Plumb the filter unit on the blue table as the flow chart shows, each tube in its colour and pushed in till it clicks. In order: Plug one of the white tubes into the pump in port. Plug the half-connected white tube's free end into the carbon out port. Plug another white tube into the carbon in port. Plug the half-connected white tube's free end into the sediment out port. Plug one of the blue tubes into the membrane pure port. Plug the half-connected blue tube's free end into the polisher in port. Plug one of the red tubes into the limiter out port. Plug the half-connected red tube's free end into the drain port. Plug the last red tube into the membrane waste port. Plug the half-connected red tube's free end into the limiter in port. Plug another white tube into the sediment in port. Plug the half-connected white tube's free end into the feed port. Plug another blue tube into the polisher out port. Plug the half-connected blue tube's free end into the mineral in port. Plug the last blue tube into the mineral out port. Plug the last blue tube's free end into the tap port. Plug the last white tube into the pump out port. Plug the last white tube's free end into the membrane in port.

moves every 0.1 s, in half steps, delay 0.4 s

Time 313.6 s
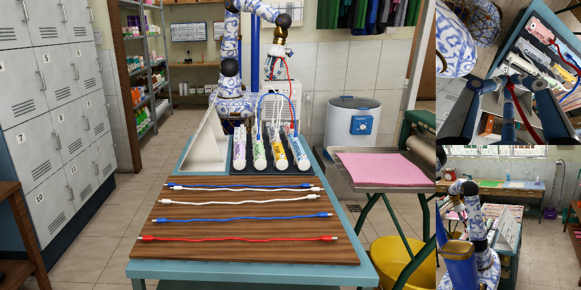C522 R561561627479598497497496400009t500489645i511506646m488508645e519475684

R417592437486458480500
R435610441489464477500
R448620447489470474500
R460628451492478475500i470489479m528486479
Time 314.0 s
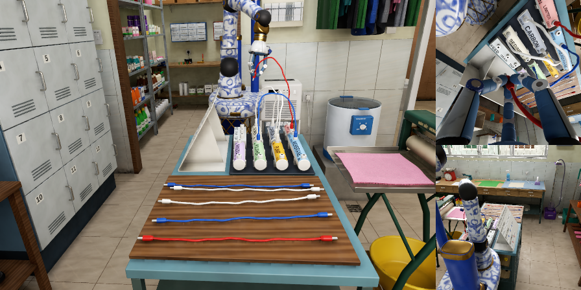C522 R537558614485597481532487406009t500489645i511506646m488508645e517473698

R469628458494484478500
R480616470494490482500e443534390
R488598484496494489500
R494568494
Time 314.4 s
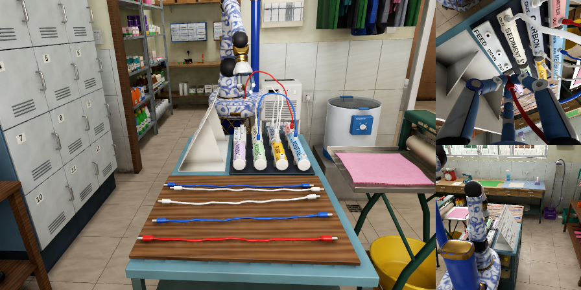C522 R525581602508596474550473418009t500489645i511506646m488508645e513474688

R501544497
R500520500
hold
R500500500
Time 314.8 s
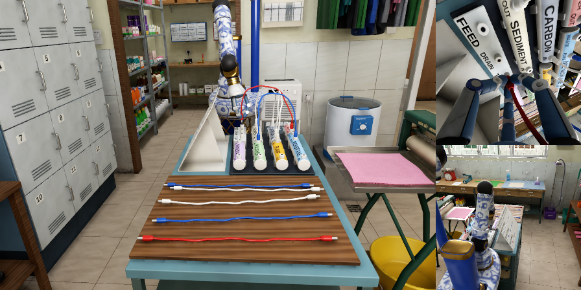C522 R522604597521594473552466422009t500490645i511506646m488508645e503480666

hold
R501500502
R500504507503500498500
R502508515507500496500
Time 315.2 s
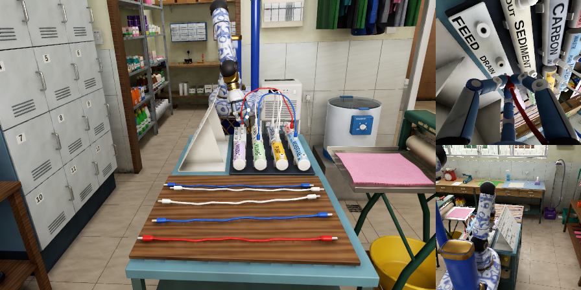C522 R522608597521594472552465422008t500490645i511506646m488508645e500483661

R504510519510500497500
R504510519508500498500
R502510508506500499500
R499510498
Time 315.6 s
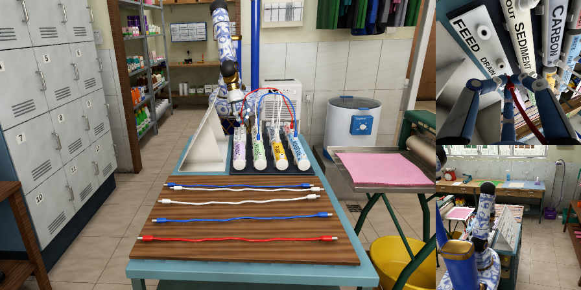C522 R522608598521594474552466421008t500490645i511506646m488508645e500483661

R498510492
R498510492t500517490i470490479
R500510496
R502510499
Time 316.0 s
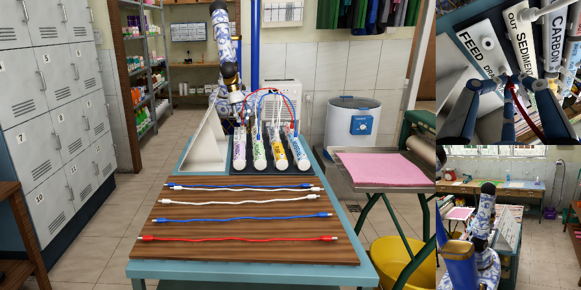C522 R523610601523595478551469420008t500490645i511506646m488508645e499483660

hold
hold
hold
R500506500
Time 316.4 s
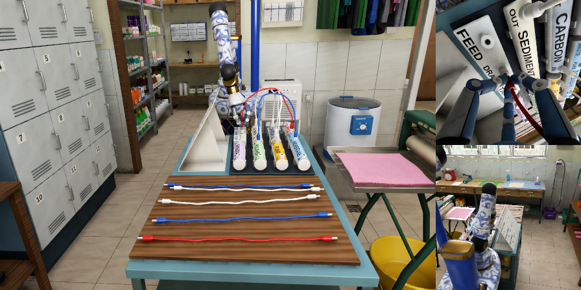C522 R522612600523595479551470420009t500490645i510506646m488508645e499485657

R500512500
R500516500
R502514499
R502518499
R501520497
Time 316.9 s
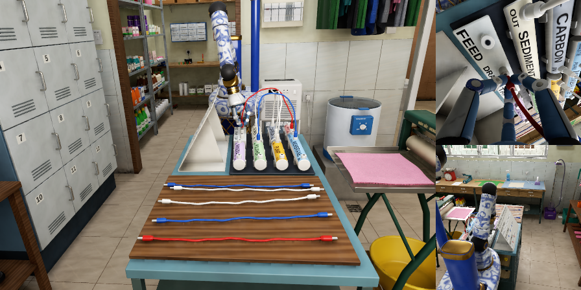C522 R522613600523595478551470420009t500490645i510506646m488508645e499485657

R501524497t500519488i473484479m525484481
R501524497
R501500497
hold
